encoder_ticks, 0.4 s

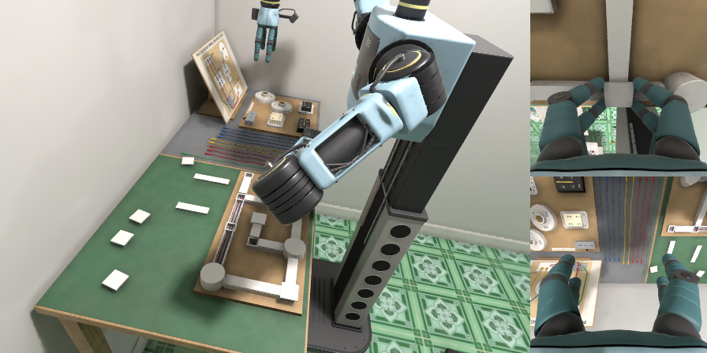R joints -18 128 26 121 -56 75 131, 390 -265 361, 0 0 -100, 0 100 0, 112, tips 19 -66 131, 19 66 131, -19 66 131, -19 -66 131. L joints 53 38 -111 131 -142 81 13, 195 92 39, 0 0 -100, -2 -100 0, 35, tips 19 26 130, 19 -26 131, -19 -25 130, -19 26 130. Torso joints 813. Base. Camera 261 776 658, 6 -79 -62, -98 -15 10
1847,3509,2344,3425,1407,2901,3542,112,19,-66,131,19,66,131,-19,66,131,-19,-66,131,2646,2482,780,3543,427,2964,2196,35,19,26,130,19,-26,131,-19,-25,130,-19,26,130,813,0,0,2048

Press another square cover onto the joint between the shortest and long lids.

1848,3508,2344,3425,1407,2902,3542,112,19,-66,131,19,66,131,-19,66,131,-19,-66,131,2657,2487,791,3571,443,2986,2202,38,19,26,130,19,-26,130,-19,-26,130,-19,26,130,813,0,0,2048
